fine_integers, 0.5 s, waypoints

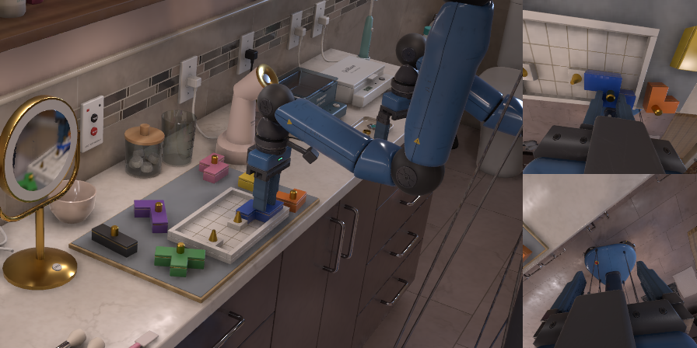R 387 -52 992, 0 0 -100, 0 -100 0, 94. L 402 314 925, 0 0 -100, 32 -95 0, 27. Base. Camera -807 1382 1783, 68 -59 -44, -61 -78 10
38684,-5164,99247,-31403,22,-5,9400,40167,31356,92493,30995,5116,-17,2675,0,0,0

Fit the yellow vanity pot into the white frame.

38688,-5158,99250,-31402,23,-8,9400,42141,30060,95212,30948,5391,-6,2675,13,12,1
